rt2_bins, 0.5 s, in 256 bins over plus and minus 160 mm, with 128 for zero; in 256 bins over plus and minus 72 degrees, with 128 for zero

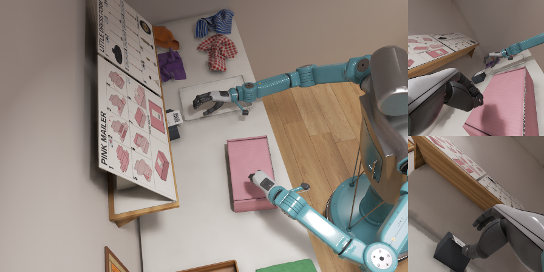R 787 -302 901, 85 15 -51, 51 3 86, 50, tips 15 14 125, 21 79 125, 4 79 125. L 609 102 936, 14 -46 -88, -61 66 -44, 0, tips 15 -42 124, 20 -51 125, 4 -50 124. Base. Camera 719 805 2213, 4 -59 -80, -99 10 -12

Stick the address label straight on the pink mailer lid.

0 128 128 128 128 128 128 123 128 128 128 128 128 128 128 128 128 128 128 128 128 128 128 255 126 141 133 130 119 132 128 124 130 169 111 128
